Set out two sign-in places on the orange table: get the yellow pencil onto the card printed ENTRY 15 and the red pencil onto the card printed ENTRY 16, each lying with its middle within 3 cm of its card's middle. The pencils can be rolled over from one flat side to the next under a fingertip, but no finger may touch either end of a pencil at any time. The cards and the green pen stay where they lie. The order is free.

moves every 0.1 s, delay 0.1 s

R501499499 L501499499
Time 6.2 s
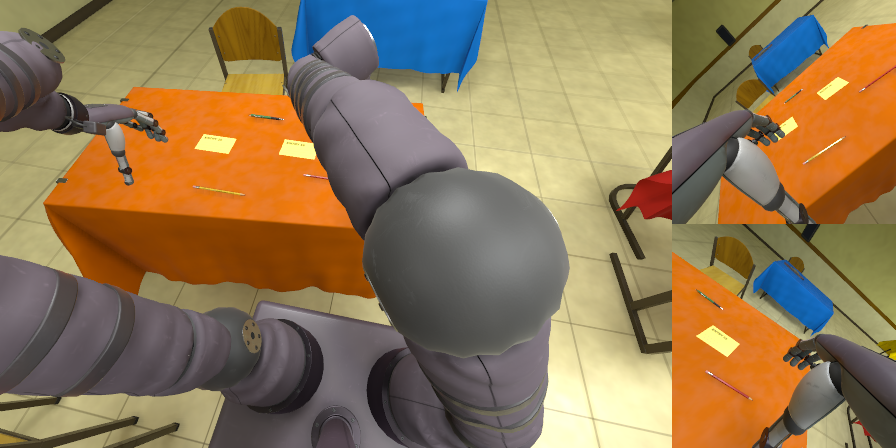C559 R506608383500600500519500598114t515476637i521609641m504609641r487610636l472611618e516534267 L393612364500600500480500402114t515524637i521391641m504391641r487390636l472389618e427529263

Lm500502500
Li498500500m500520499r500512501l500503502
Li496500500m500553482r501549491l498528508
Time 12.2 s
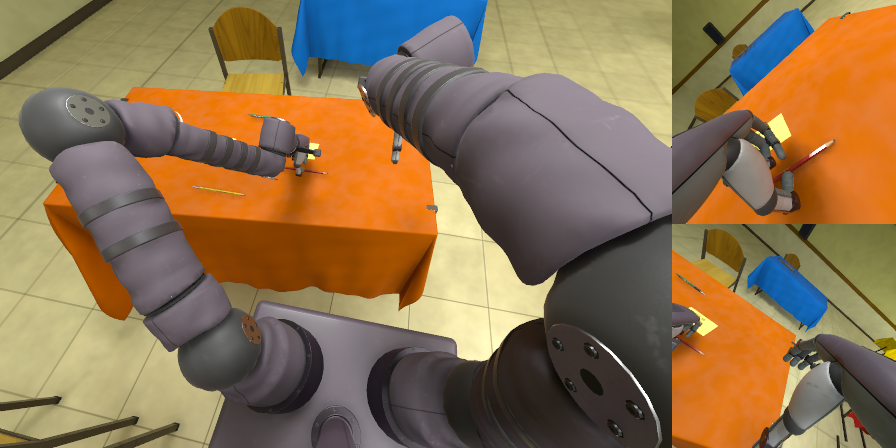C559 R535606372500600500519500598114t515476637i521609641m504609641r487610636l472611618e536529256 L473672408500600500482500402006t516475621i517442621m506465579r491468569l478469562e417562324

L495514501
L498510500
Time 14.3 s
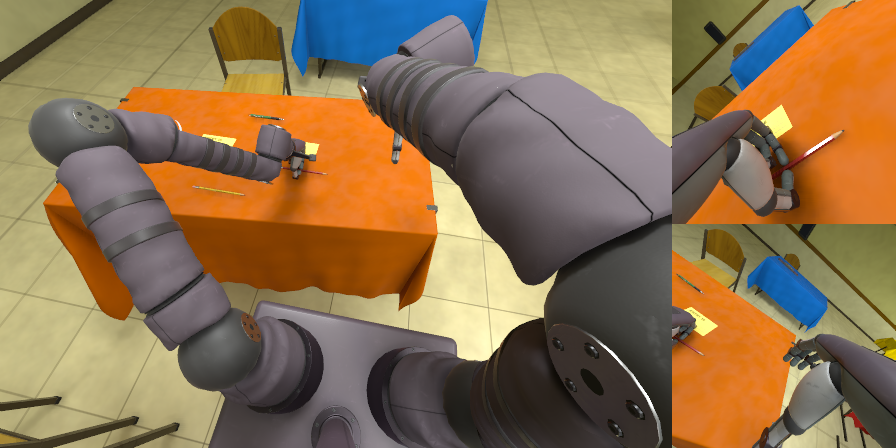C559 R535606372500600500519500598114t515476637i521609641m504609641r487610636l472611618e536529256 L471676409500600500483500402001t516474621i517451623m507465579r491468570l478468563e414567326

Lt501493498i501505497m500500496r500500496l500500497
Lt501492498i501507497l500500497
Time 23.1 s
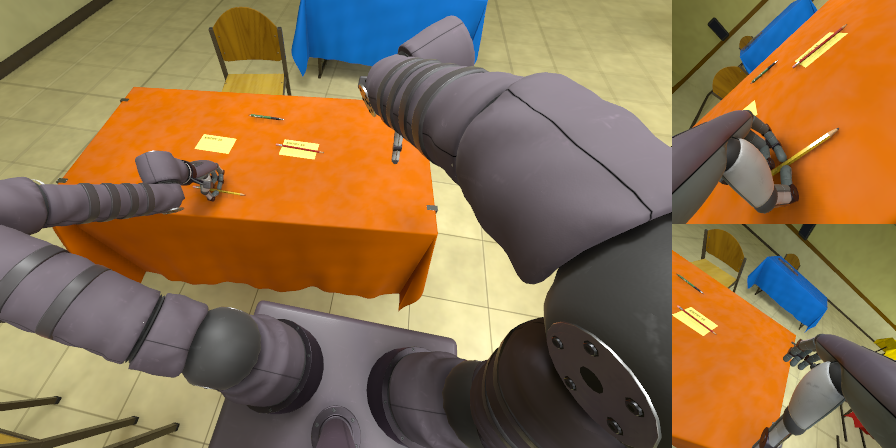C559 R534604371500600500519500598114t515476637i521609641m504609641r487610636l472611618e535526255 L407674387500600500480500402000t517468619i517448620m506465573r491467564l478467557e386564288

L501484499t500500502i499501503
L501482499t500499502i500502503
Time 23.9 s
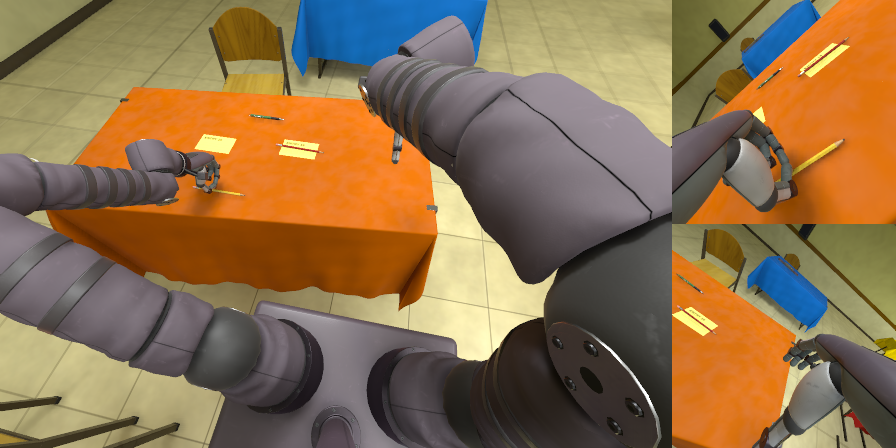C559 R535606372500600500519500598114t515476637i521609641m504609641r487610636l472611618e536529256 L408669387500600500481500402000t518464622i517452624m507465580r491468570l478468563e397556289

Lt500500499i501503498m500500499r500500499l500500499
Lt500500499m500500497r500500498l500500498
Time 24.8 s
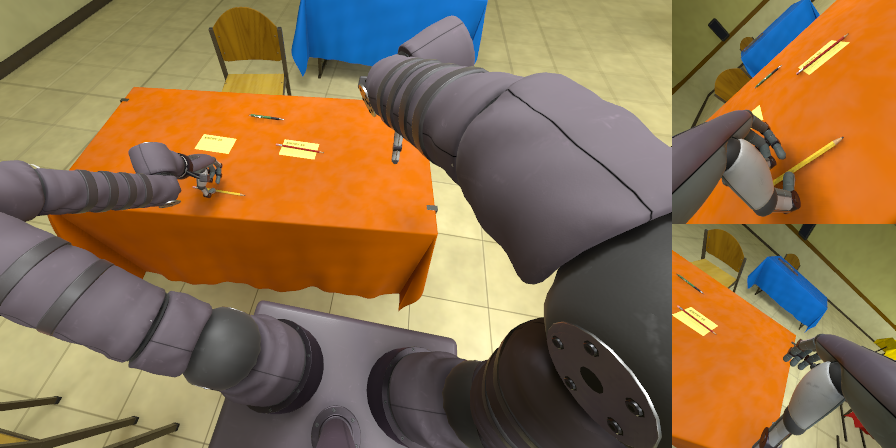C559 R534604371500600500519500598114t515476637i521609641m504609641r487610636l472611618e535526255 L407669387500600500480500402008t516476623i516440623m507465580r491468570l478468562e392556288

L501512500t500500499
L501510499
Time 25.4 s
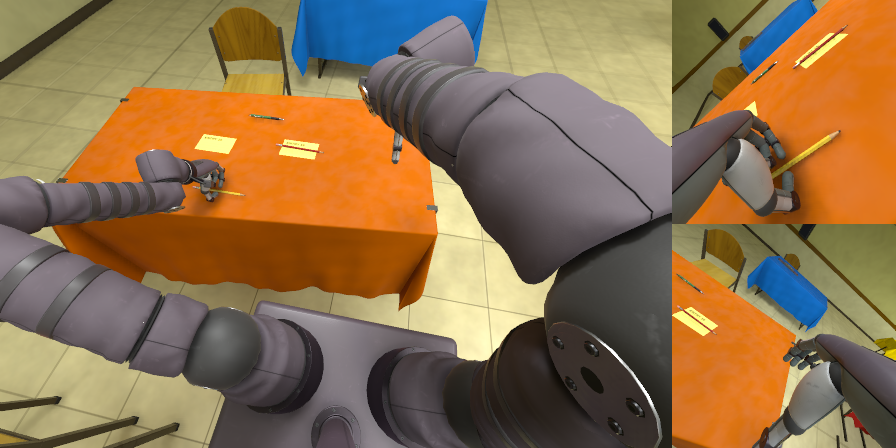C559 R534604371500600500519500598114t515476637i521609641m504609641r487610636l472611618e535526255 L407674387500600500480500402008t516476621i516441622m507465580r491468570l478468562e386564288

hold
Lt501495501i501504501
hold
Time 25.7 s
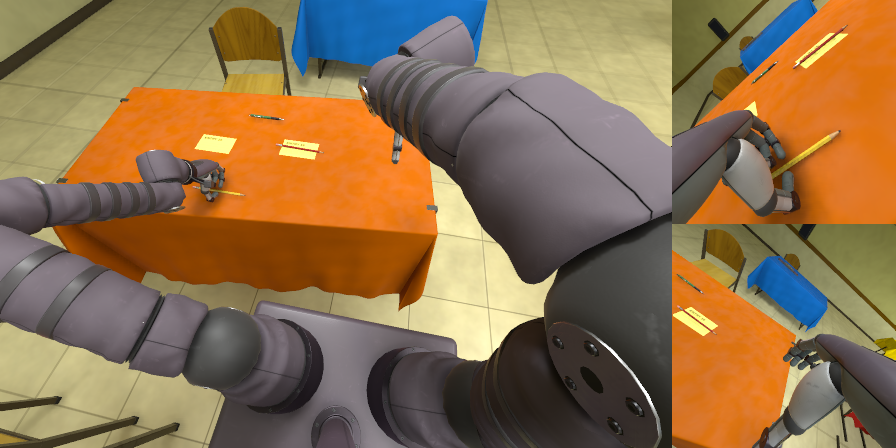C559 R534604371500600500519500598114t515476637i521609641m504609641r487610636l472611618e535526255 L407674387500600500480500402008t516476621i516441622m507465580r491468570l478468562e386564288

Lt501496500i501504500
Li500505500
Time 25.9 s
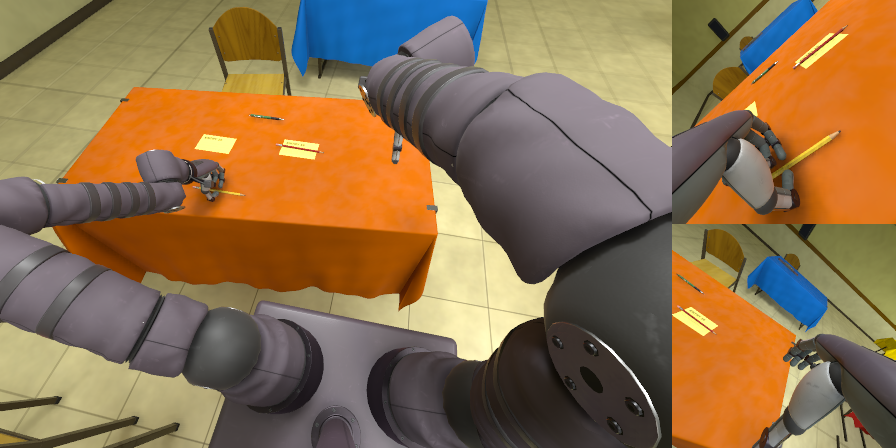C559 R534604371500600500519500598114t515476637i521609641m504609641r487610636l472611618e535526255 L407674387500600500480500402003t516472622i517443623m507465580r491468570l478468562e386564288

Lt500499500i500505500
Lt500502500
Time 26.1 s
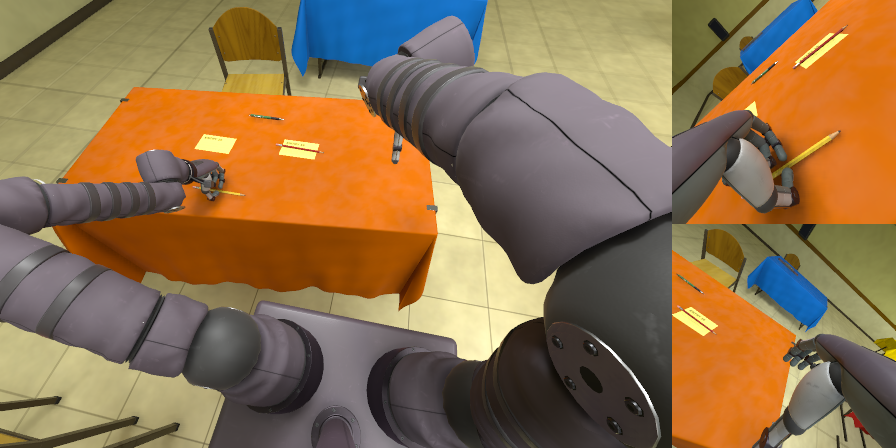C559 R534604371500600500519500598114t515476637i521609641m504609641r487610636l472611618e535526255 L407674387500600500480500402001t516471621i517445622m507465580r491468570l478468562e386564288

Lt500504500i501504500
Li501505500
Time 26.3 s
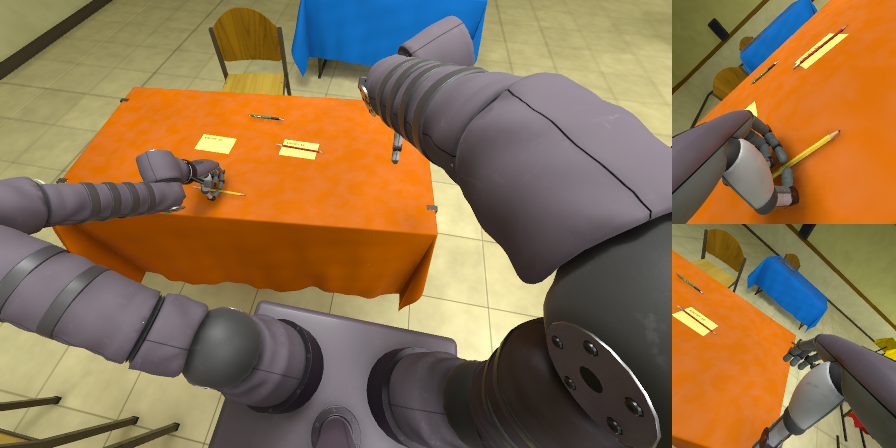C559 R534604371500600500519500598114t515476637i521609641m504609641r487610636l472611618e535526255 L407674387500600500480500402000t516471622i517448623m507465580r491468570l478468562e386564288

Lt500502500
Li500501500
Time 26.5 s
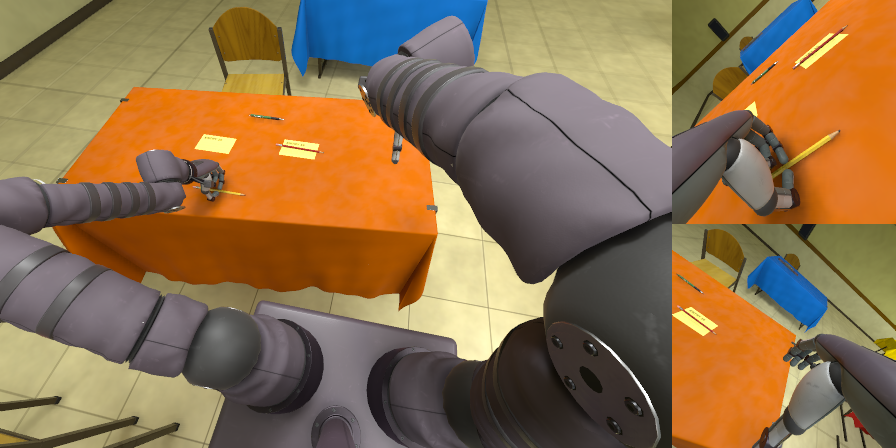C559 R534604371500600500519500598114t515476637i521609641m504609641r487610636l472611618e535526255 L407674387500600500480500402001t516474621i518450622m507465580r491468570l478468562e386564288

Lt500496499i500501499m500500499r500500499
Lt500493499i500504498m500500496r500500496l500499497
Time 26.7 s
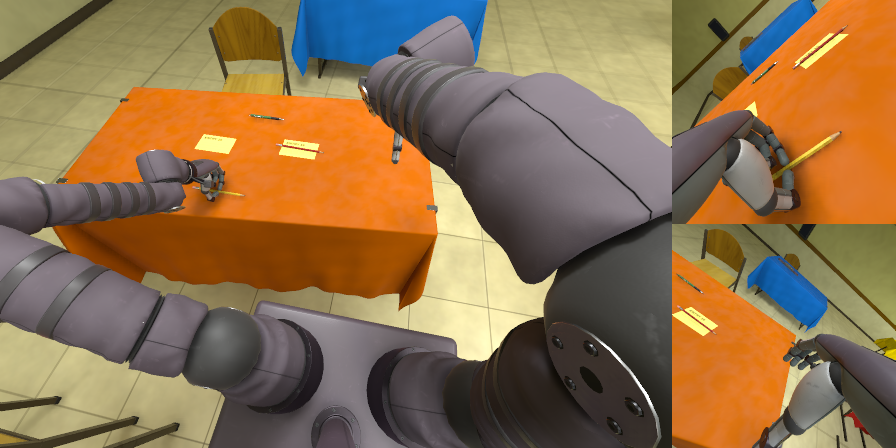C559 R534604371500600500519500598114t515476637i521609641m504609641r487610636l472611618e535526255 L407674387500600500480500402001t516474621i518452622m507465580r491468570l478468562e386564288

Lt501492498i501506497
Lt500496499i500504498m500500496r500500496l500499497
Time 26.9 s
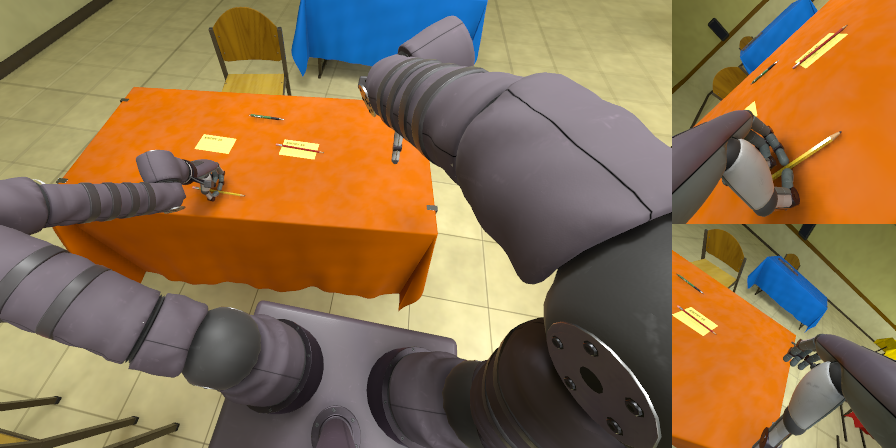C559 R534604371500600500519500598114t515476637i521609641m504609641r487610636l472611618e535526255 L407674387500600500480500402000t516471621i518453621m507465578r491468569l478468562e386564288

L500498498t500498499i500503499m500500496r500499496l500499497
L500494499m500500496
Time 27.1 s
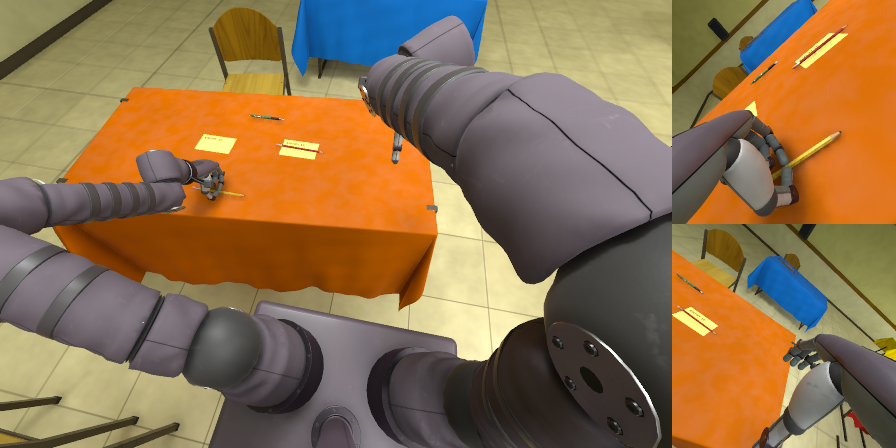C559 R534604371500600500519500598114t515476637i521609641m504609641r487610636l472611618e535526255 L407674387500600500480500402000t517470621i518453622m507465576r491468566l478467559e386564288

L500490499l500500498
L501485499i501504498r500499499
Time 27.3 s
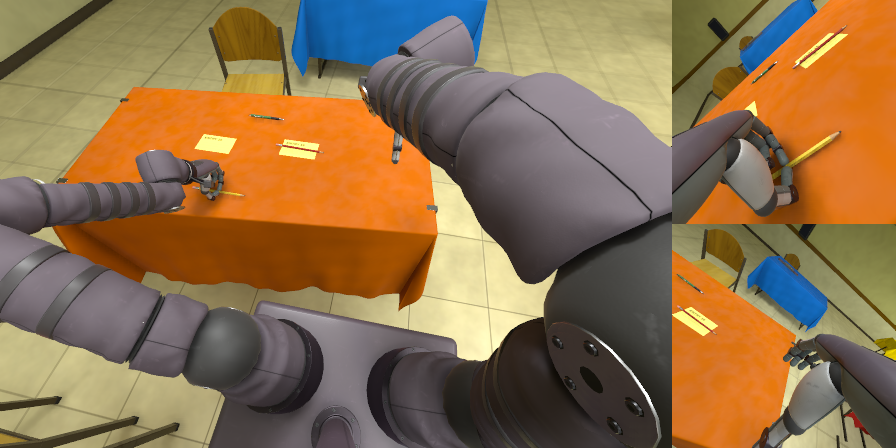C559 R534604371500600500519500598114t515476637i521609641m504609641r487610636l472611618e535526255 L407674387500600500480500402000t517469621i518452622m507465573r491467564l478466557e386564288

L501481499t500498500i501505498
L501479499
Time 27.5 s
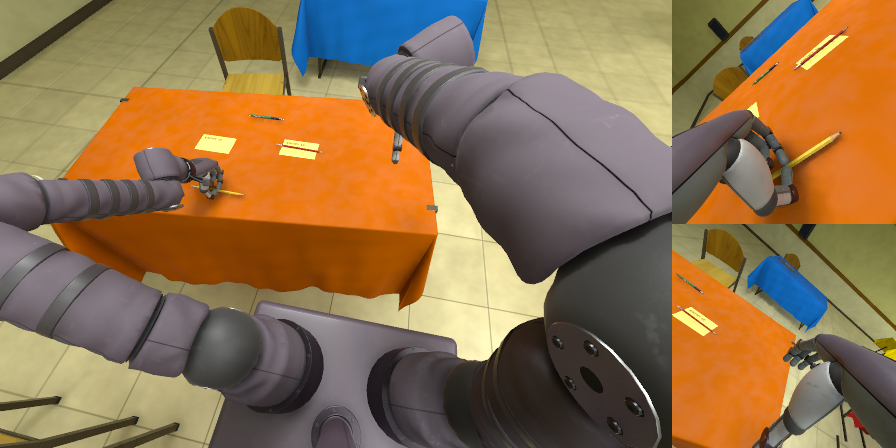C559 R534604371500600500519500598114t515476637i521609641m504609641r487610636l472611618e535526255 L407672387500600500480500402000t517469621i518453622m507465572r491466563l478467557e388561288

L501481499t500496499i501506497m500499499r500500499l500500499
L501487499t500494498i501507496m500499498l500499499
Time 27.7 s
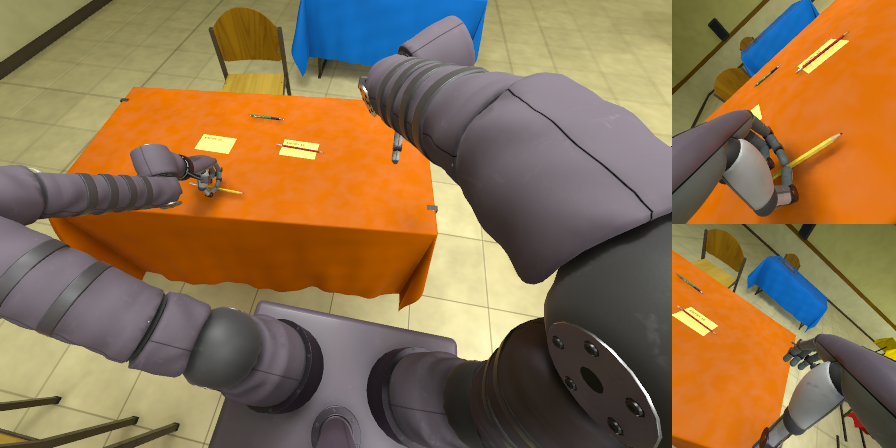C559 R534604371500600500519500598114t515476637i521609641m504609641r487610636l472611618e535526255 L407669387500600500480500402000t517469621i518453623m507465572r491466563l478467556e391557288

Li502508496m500499498r500499498l500499498
Lt501493498i502509495m500499498r500499498l500499498
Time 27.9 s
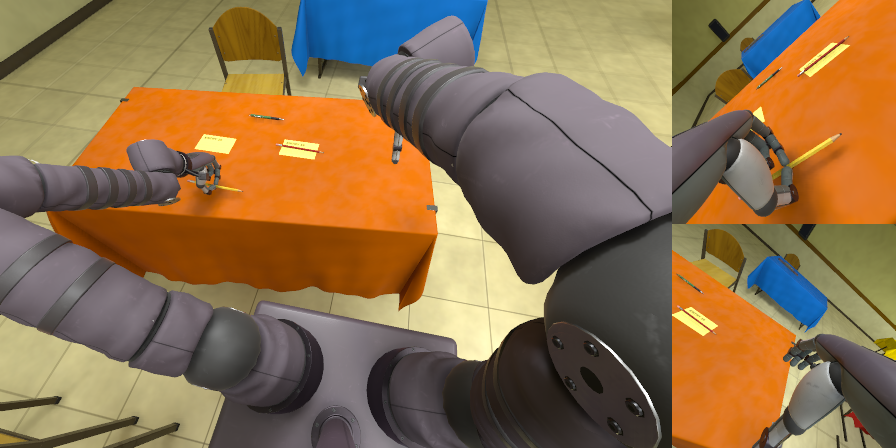C559 R534604371500600500519500598114t515476637i521609641m504609641r487610636l472611618e535526255 L407666387500600500480500402000t517469621i518453623m507464571r491466562l478467556e395554289

hold
Lt501492497i501509494m500499497r500499498l500499498
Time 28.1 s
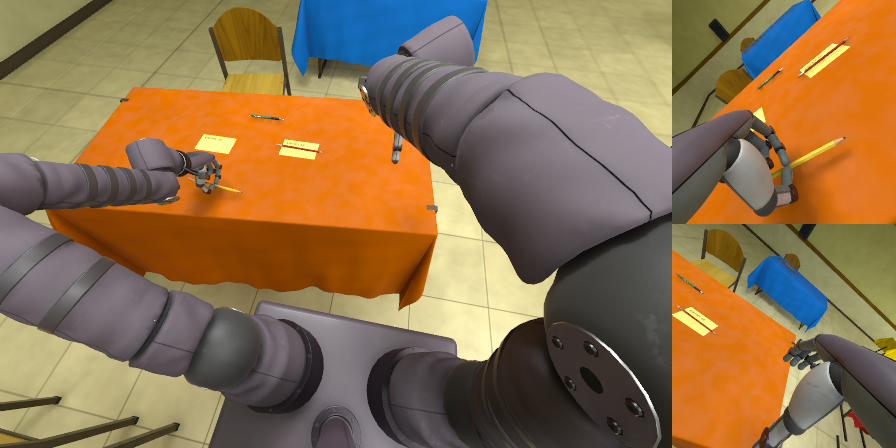C559 R535606372500600500519500598114t515476637i521609641m504609641r487610636l472611618e537529256 L408668387500600500481500402000t517469622i519454623m507463569r491465561l477466554e397556289

L500499500
L499498505
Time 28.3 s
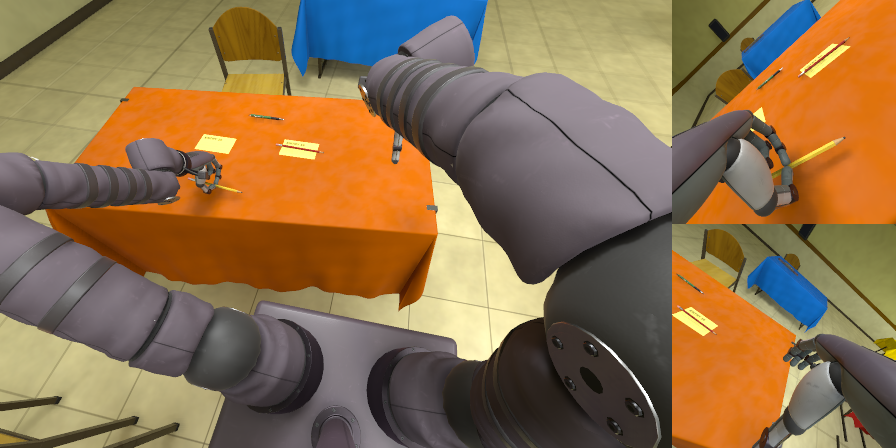C559 R534604371500600500519500598114t515476637i521609641m504609641r487610636l472611618e535526255 L407666387500600500480500402000t517469622i520454623m507463568r491465560l477465554e395553289

L497498512m500500499r500499498
L496497518e525489528
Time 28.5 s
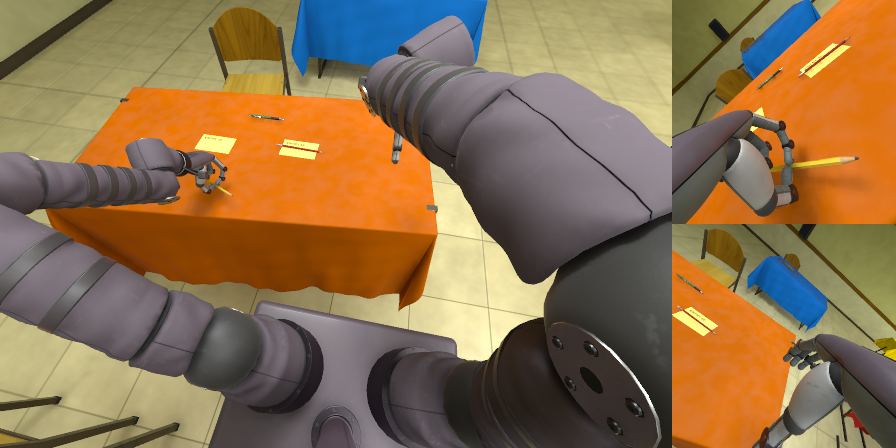C559 R534604371500600500519500598114t515476637i521609641m504609641r487610636l472611618e535526255 L407666387500600500480500402000t517469622i525456622m507462566r491464559l477465553e396553289

L495496522e530488533
L494494525
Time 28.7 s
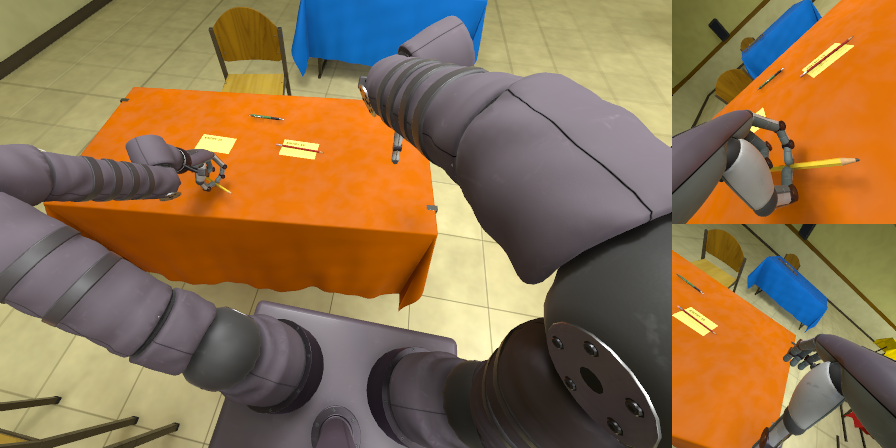C559 R534604371500600500519500598114t515476637i521609641m504609641r487610636l472611618e535526255 L407666390500600500480500402000t516469622i525456622m507462566r491463558l477465553e399551293

L491493531t502491497i495508495
L489494540
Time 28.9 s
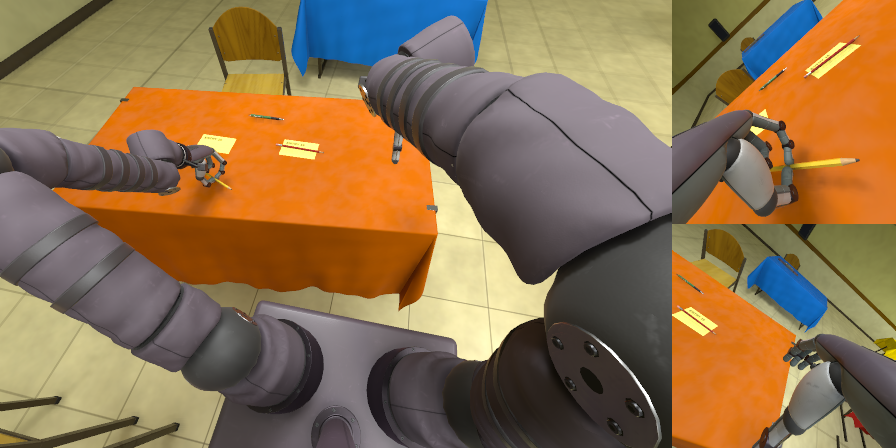C559 R534604371500600500519500598114t515476637i521609641m504609641r487610636l472611618e535526255 L406665394500600500480500402000t516469622i524456622m507462566r491463557l477465553e404549299

L486495549
L485496554t503491496i495508494
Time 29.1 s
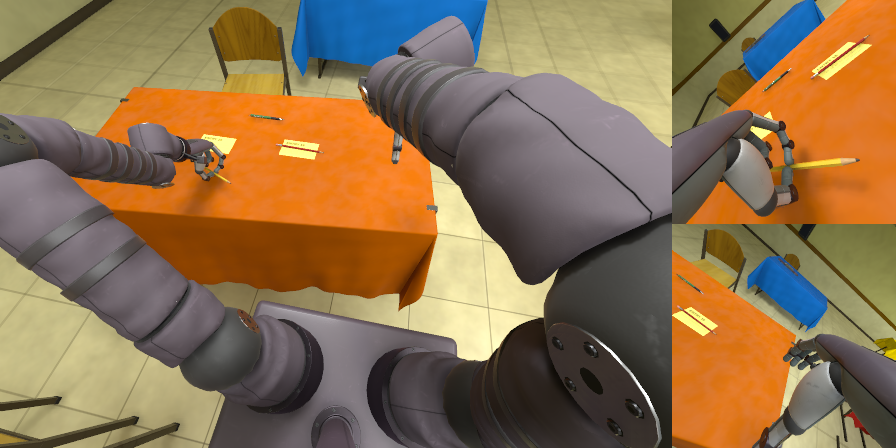C559 R535606372500600500519500598114t515476637i521609641m504609641r487610636l472611618e536529256 L405667400500600500481500402000t516469622i524456623m507462566r491463557l477465553e409552305

L485498556
L485499556e511532544
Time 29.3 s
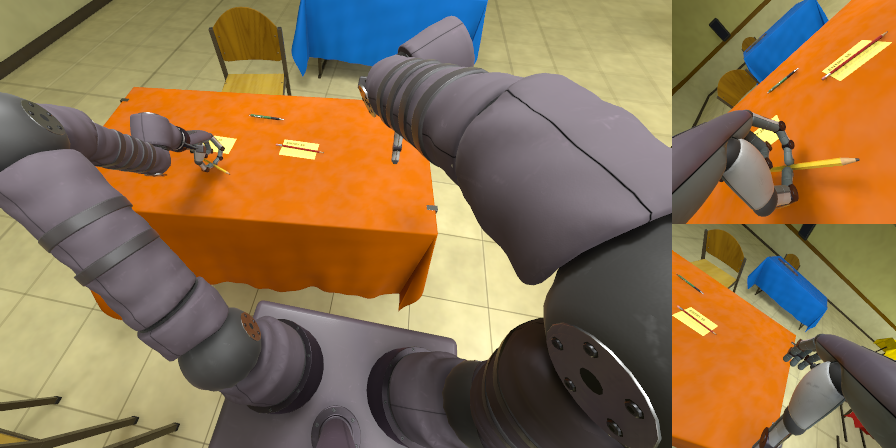C559 R534604371500600500519500598114t515476637i521609641m504609641r487610636l472611618e535526255 L401664409500600500480500402000t516469622i524456623m507462566r491463557l477465553e411553312

L485502557
L485506556
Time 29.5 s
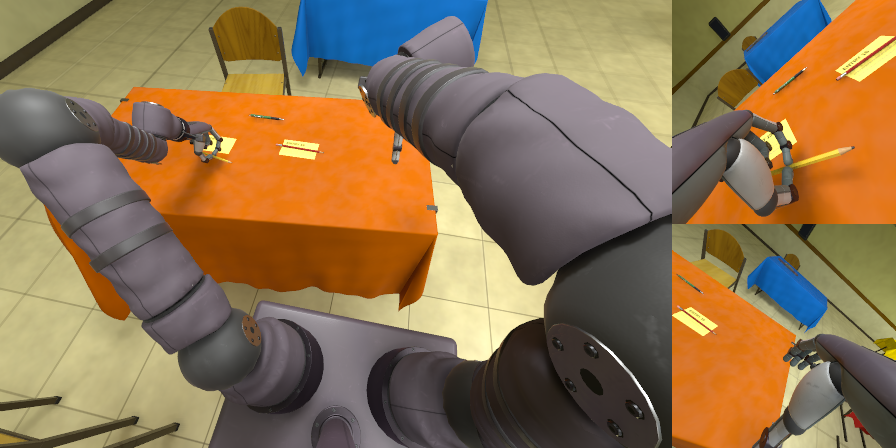C559 R534604371500600500519500598114t515476637i521609641m504609641r487610636l472611618e535526255 L399664418500600500480500402000t517469622i523455623m507462566r491463557l477465553e413557320

L486511551
L489515543t504491496
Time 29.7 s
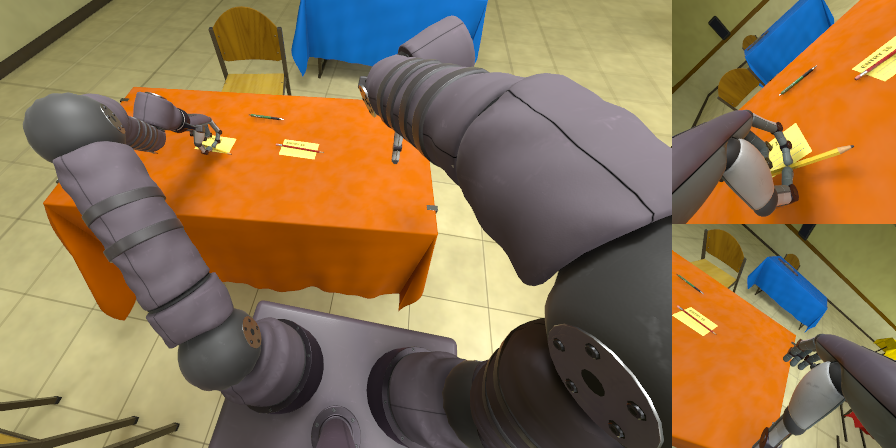C559 R534604371500600500519500598114t515476637i521609641m504609641r487610636l472611618e535526255 L396665428500600499480499402000t517469622i523455623m507462566r491463557l477465553e415564327

L493517531
L496517519
